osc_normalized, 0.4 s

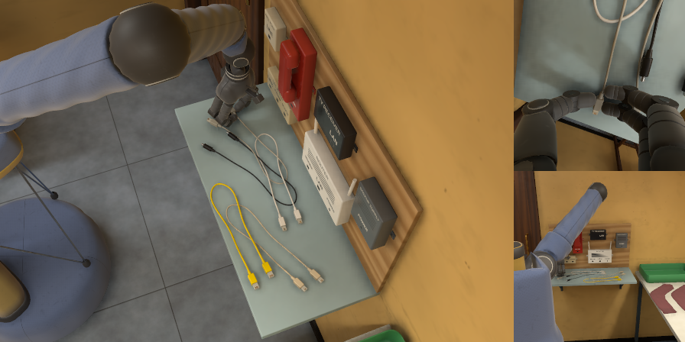R 599 -513 3, 2 11 -99, -100 8 -1, 9, tips 0 -16 159, 15 16 159, -15 14 161. Base. Camera -102 -1177 1238, 41 34 -85, 64 -77 0

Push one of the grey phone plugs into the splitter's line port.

[0.002, -0.002, 0.014, 0.000, 0.000, 0.000, 1.00, 0.000, 0.070, -0.045, 0.000, -0.057, -0.035, 0.000, -0.064, -0.034, 0.000, 0.000, 0.000]
